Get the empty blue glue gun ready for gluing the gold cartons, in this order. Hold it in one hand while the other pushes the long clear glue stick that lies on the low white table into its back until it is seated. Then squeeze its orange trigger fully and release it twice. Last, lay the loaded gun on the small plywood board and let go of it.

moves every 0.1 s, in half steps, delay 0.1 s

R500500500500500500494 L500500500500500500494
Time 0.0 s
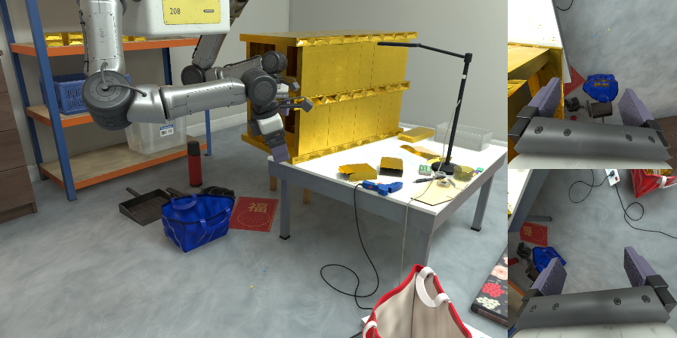C522 R514577482527594523520518404094e422538451 L514579582497599485415490449094e444551623

R513496487499504498500 L492500484499504498500
R531490467497510495486 L481498457496508498485e495500493
R548484446493516493500 L471498433493512497500e497500492
R559482433492520491490 L466498419493514497482e502502496
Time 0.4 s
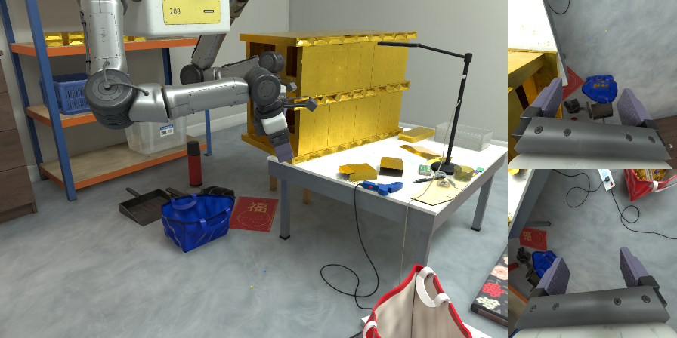C522 R520576475531593518513515402080e425537451 L511579574497599483412490454080e443551621

R564480430490520490500 L460498413493516497500e501504487
R562480428490520490492 L459498414492518496491e505508487
R561480429490522490500 L457498413491518497500e506508481
R562480428490522490492 L459498412491516497491e515510480
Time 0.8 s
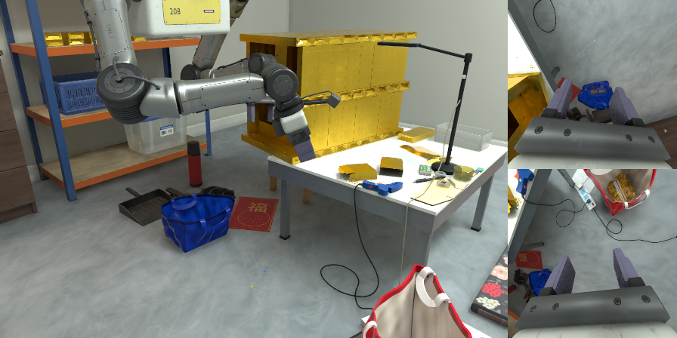C522 R532572462539592508501509400064e431534450 L503579557498598479407491465062e443552619

R564480430490522490500 L461496411492516496500e520514476
R562480428489522488494 L460496413492518496494e522516473
R557480434490520490500 L463498421492516498500e517514469
R549484445492516491500 L468498432493514497500e521512474
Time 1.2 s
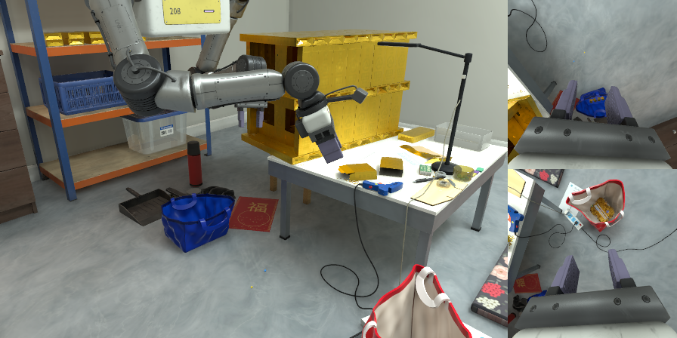C522 R547567445547588494483502401049e443529451 L493578536498596473403492479048e448555612

R533490463494512495500 L478498454496508498500e516508482
R514496485 L490500482497504499500
hold
hold
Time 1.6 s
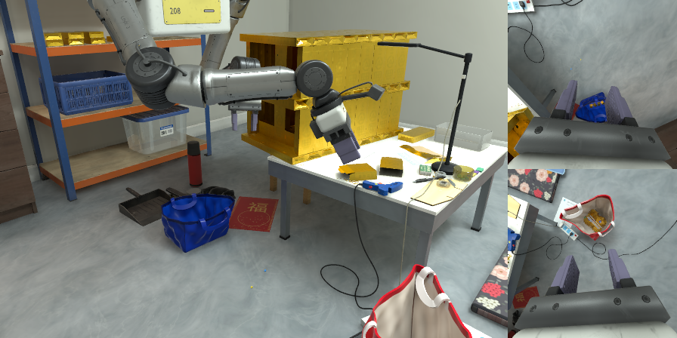C522 R551566440548587489478500402049e447527452 L491578530497596471402492483048e450556610

R498500501
L502500499
hold
R502500499 L502500499
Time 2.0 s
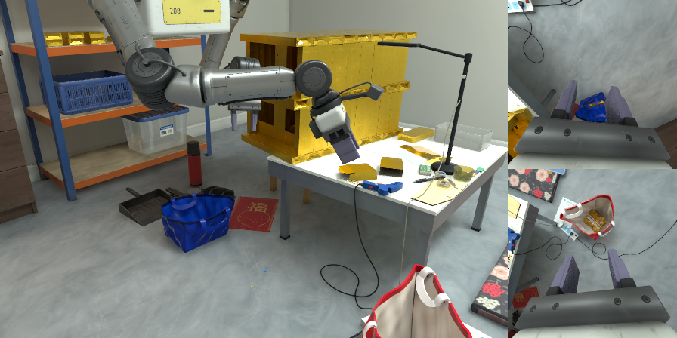C522 R551566440548587489478500402049e447527452 L491578530497596471402492483048e450556610

R500500500 L502500499
R500498500
hold
hold
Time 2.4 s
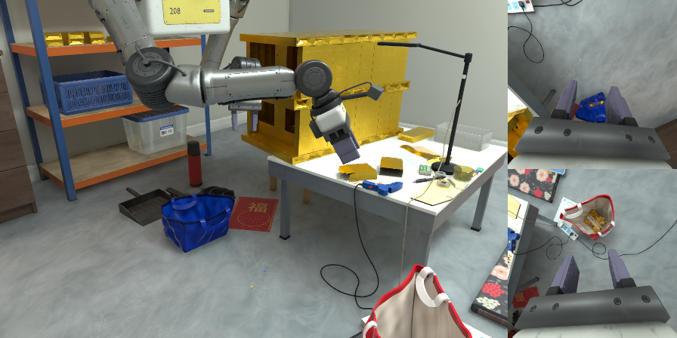C522 R551565440548587489478500402049e447526452 L491578530497596471402492483048e450557610

R500502500
R500508500e500508500 L500508500e500508500
R500518500e500520500 L500520500e500520500
R500530500e499532498 L501532502e500532500
R500540500e500540500 L501540502e500540500
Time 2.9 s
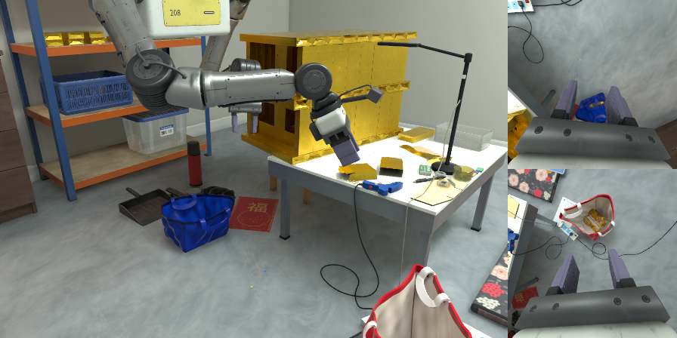C522 R551568440548587489478500402049e447528452 L491580530497596471402492483048e450559610

R500552500e499546503 L500550500e498542501
R500554500e499546503 L500552500e499542503
R500546500e498542501 L500546500e500542500
R500540500e499542498 L500540500e500542500
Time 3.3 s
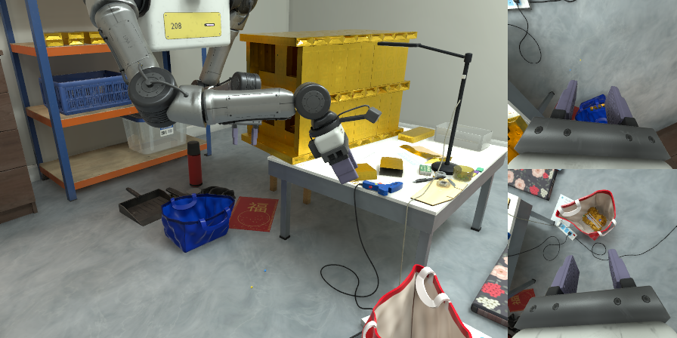C522 R551578440548587489478500402049e447538452 L491591530497596471402492483048e450567610

R500538500e499542498 L500540500e500542500
R500544500e498544501 L500544500e500542500
R500544500e498544501 L500544500e500542500
R501542502e500542500 L500540500e502542499
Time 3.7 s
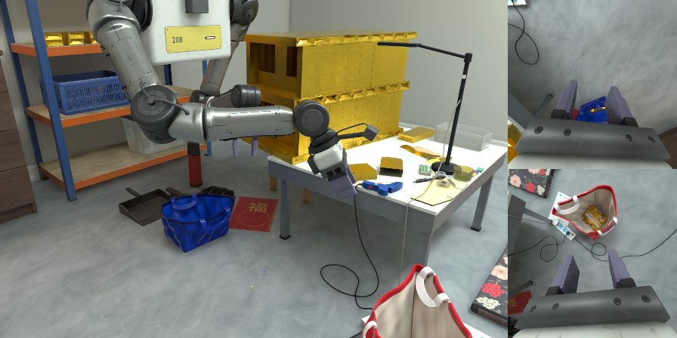C522 R551587439548587489478500402049e447547452 L491600530497596471402492483048e450577610

R500538500e499540498 L500538500e502542499
R500540500e499542498 L500540500e500542500
R500542500e497544499 L500542500e500542500
R500542500e500542500 L500542500e501542497
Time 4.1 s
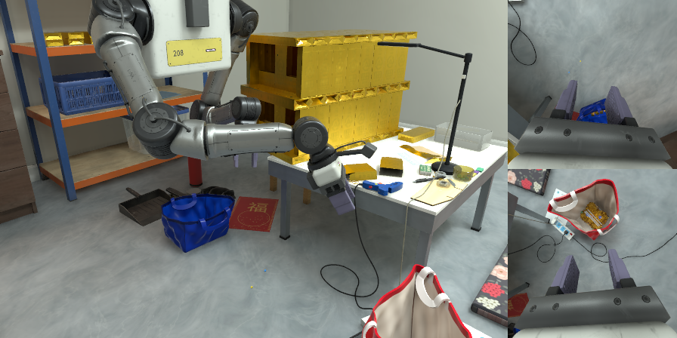C522 R551598440548587489478500402049e447559452 L491610530497596471402492483048e450588610

R500540500e499542498 L500540500e501542497
R500534500e499540498 L500534500e501542497
R500524500e498532497 L500522500e502536496
L500510500
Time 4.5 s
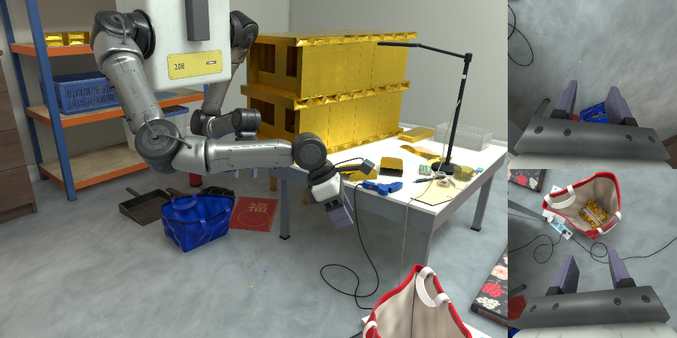C522 R551606440548587489478500402049e447567452 L491618530497596471402492483048e450597610

hold
hold
hold
L500502500
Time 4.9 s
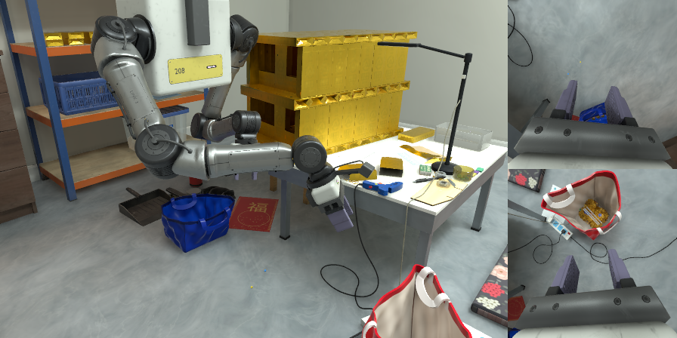C522 R551606440548587489478500402049e447567452 L491619530497596471402492483048e450598610

hold
Le513506505
Le528510512
hold
hold
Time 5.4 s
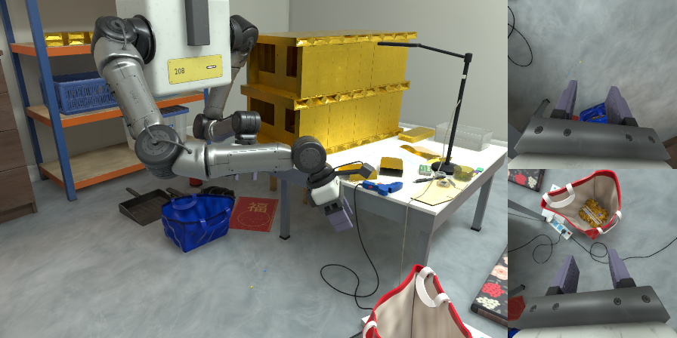C522 R551606440548587489478500402049e447567452 L491619530497596471402492483048e453599611

hold
hold
B500500501
B500500505
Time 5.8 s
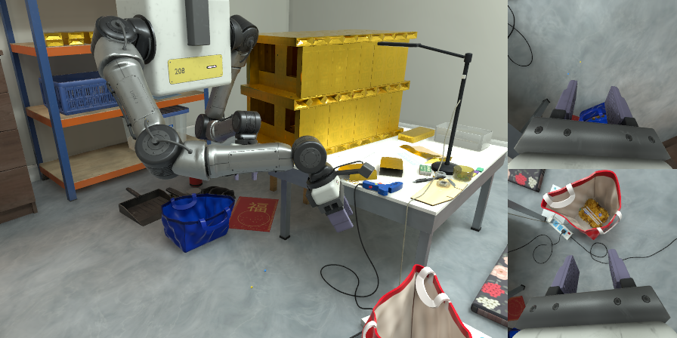C522 R551606440548587489478500402049e447567452 L491619530497596471402492483048e454599611

B500499514
B500499524
B500498533
B500498542
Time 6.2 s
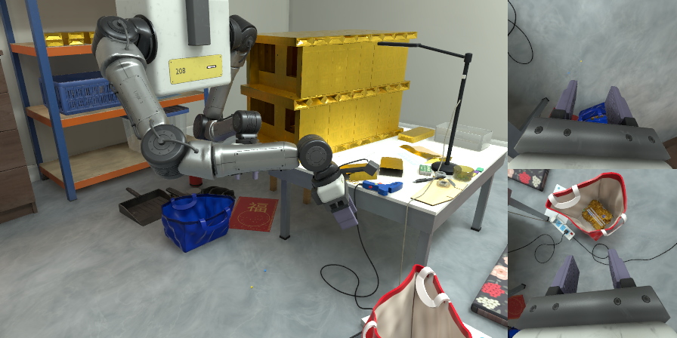C522 R556606444549587491482500402049e452567452 L492619532498596471403492479048e452599612

B500497550
B500497557
B499496563
B499496569
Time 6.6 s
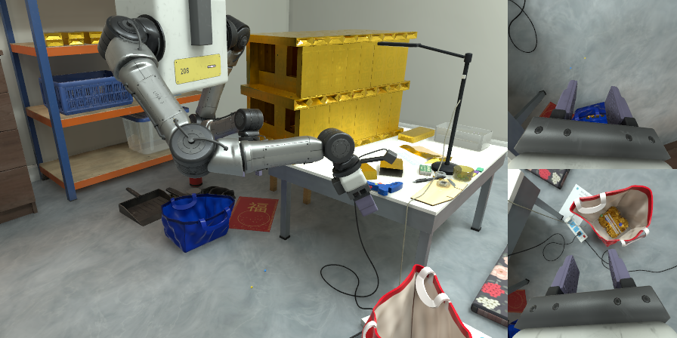C522 R571606462550587498497500400049e467567454 L495619539503596471407492465048e444599612

B499496573
B499496577
B498495579
B498495581
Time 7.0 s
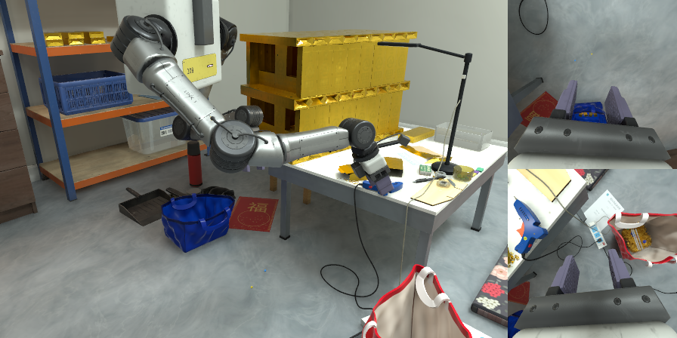C522 R589607492549587509518500402049e489567462 L498619551509596472417492445048e431599611

B498496581
B497496579
B497496577
B498496574
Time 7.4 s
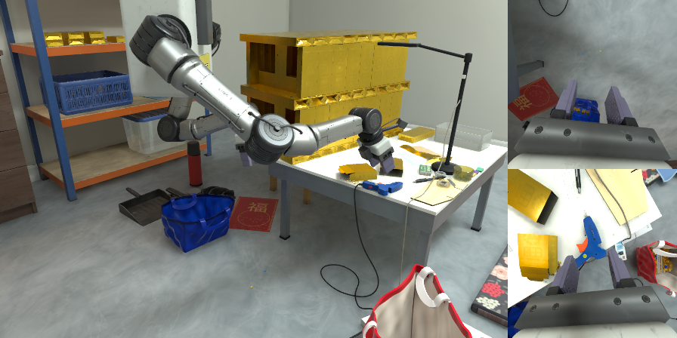C522 R600606530545587520542500409049e510567476 L497619565515596475432492427048e418599607

B498497570
B497498565
B497498558
B498498551
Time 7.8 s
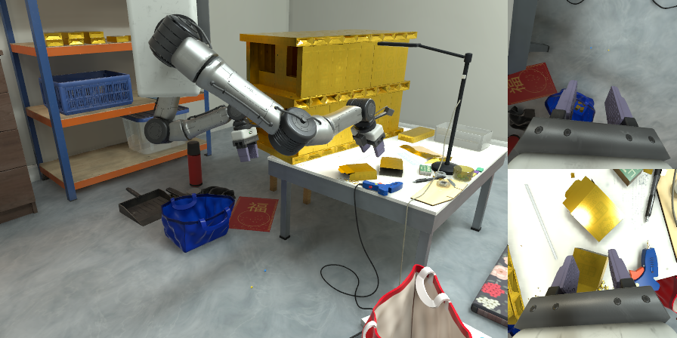C522 R601606568539587531562500422049e527567497 L493619578521596480452492413048e405599600

B498498543
B499499534
B499499525
B499500516
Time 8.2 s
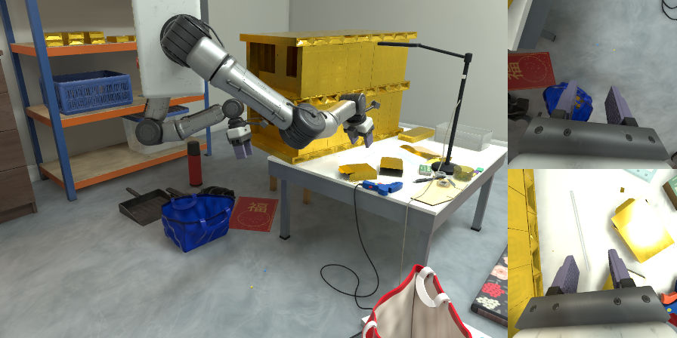C522 R598607588535587535571500430049e533567507 L489619584523596482463492408048e400599595

B499500507
hold
hold
hold
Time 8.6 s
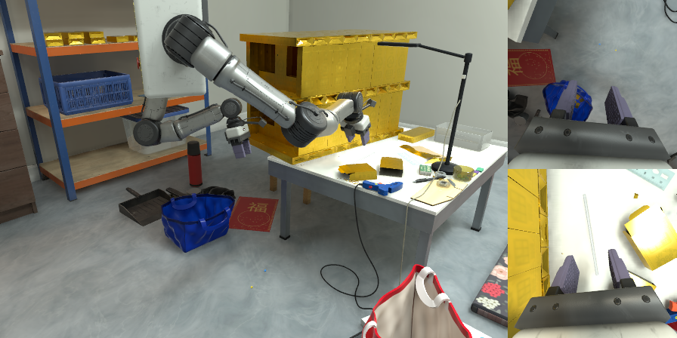C522 R596607592534587536573500431049e534567508 L488619586524596483465492407048e399599595

hold
hold
hold
hold
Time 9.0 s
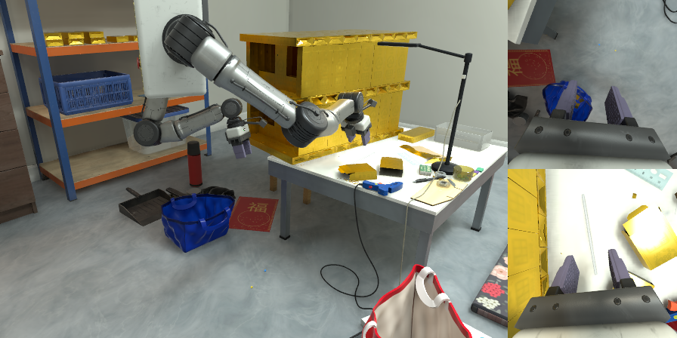C522 R597606591534587536573500431049e534567508 L488619585524596483465492407048e399599595

hold
R510532515500500500488
R520566530500500500478
R520576537
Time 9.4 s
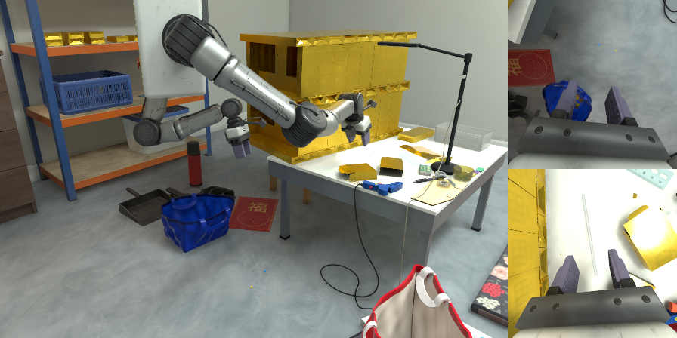C522 R598611593534587536573500431049e533568513 L489619585524596483465492407048e399599595

R518570534502500499478
R514556520
R509540506
R504524499
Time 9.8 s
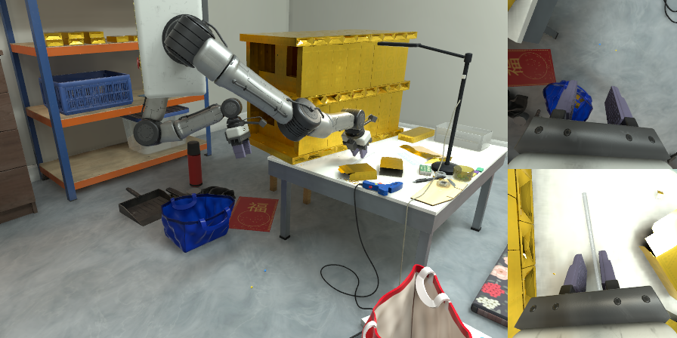C522 R602625599534586537573500431023e531567524 L488619586524596483465492407048e399599595

R502514499
R499508503
hold
hold
R499504503500500500493
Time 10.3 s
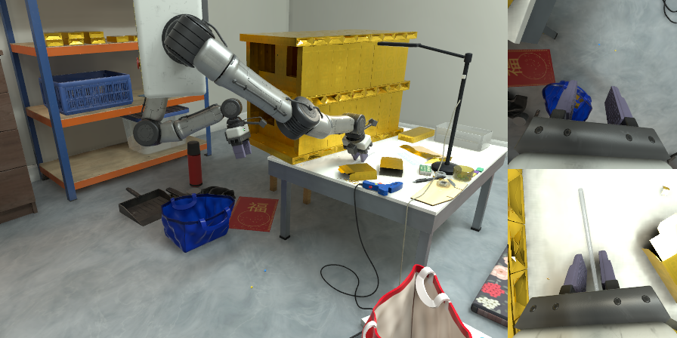C522 R602627599534587536573500431023e531567525 L488619585524596483465492407048e399599595

R499502503500500500477
R499500503
hold
hold
hold
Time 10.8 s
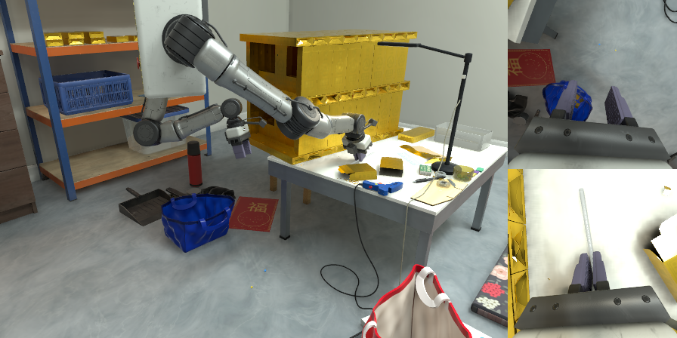C522 R602627599534587536573500431006e531567526 L488619585524596483465492407048e399599595

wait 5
R497502499
hold
hold
R495480496
R492458488
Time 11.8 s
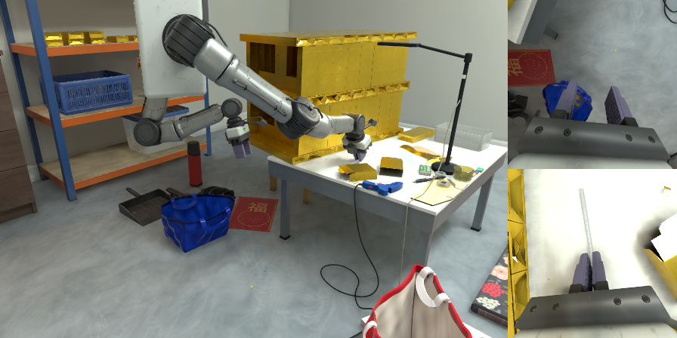C522 R602626599534587536573500431005e531567524 L489619585524596483465492407048e399599595

R489444476
R484442465
R479442459
R478444457
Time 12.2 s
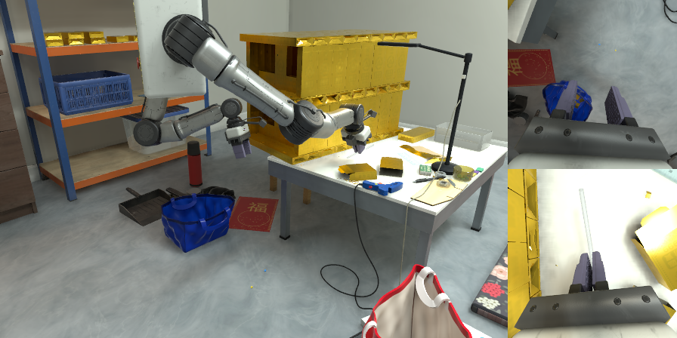C522 R599616595535586536573500431005e532568514 L488619585524596483465492407048e399599595

R480450460
R483460468
R490478482
hold
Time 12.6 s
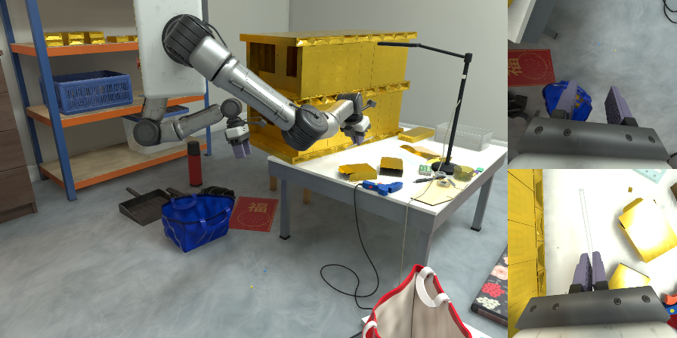C522 R594604585535586536573500431005e533568500 L488619585524596483465492407048e399599595

R501500502
hold
hold
hold
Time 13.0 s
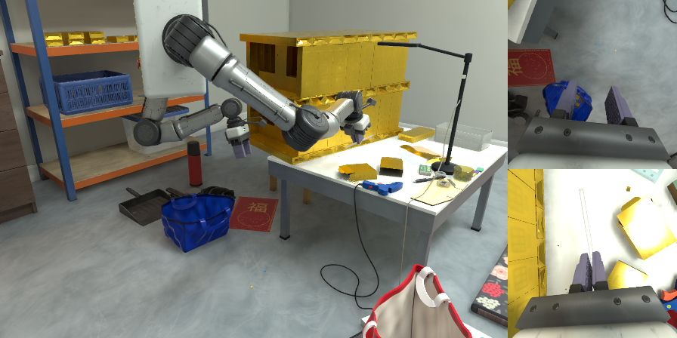C522 R594604585534587536573500431005e533568501 L488619585524596483465492407048e399599595

B500500499
B500500495
B500500489
B500500483
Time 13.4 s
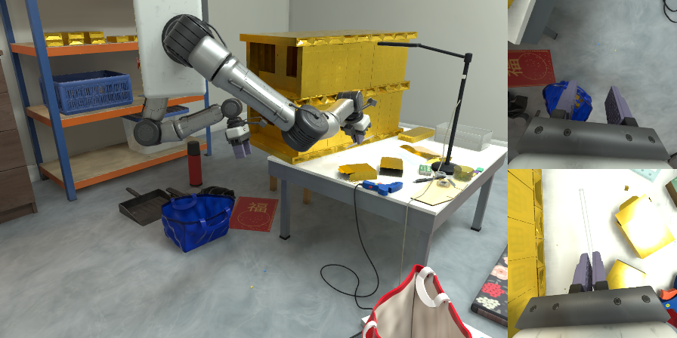C522 R595604584535587536572500431005e533568500 L489619585523596483464492407048e400599595

B500500478
B501500473
B501500467
B500501462
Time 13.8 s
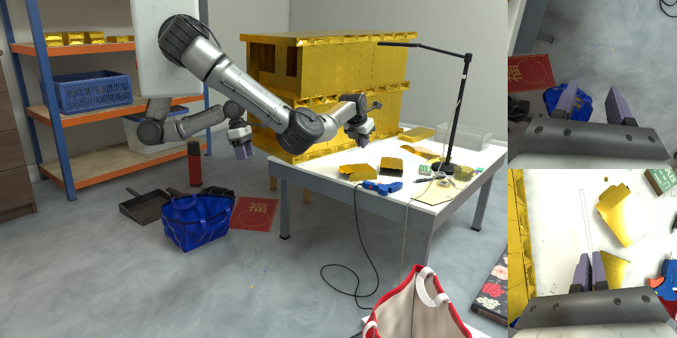C522 R596604572537587533567500426005e529568494 L491619581522596481457492410048e402599597

B500501457
B501500452
B501500447
B501501443
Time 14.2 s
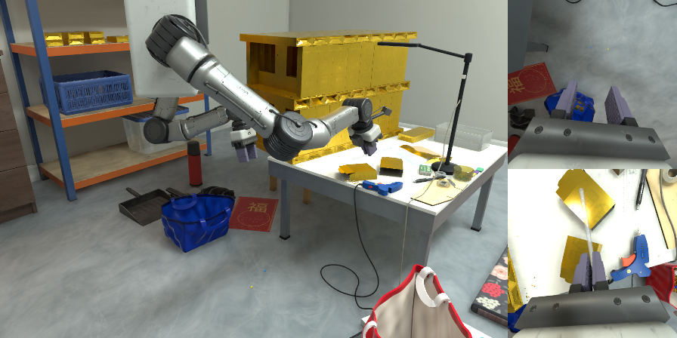C522 R597604550542587528556500417005e520568482 L493619573519596478445492417048e408599601

B501501439
B501501435
B501501431
B501501428
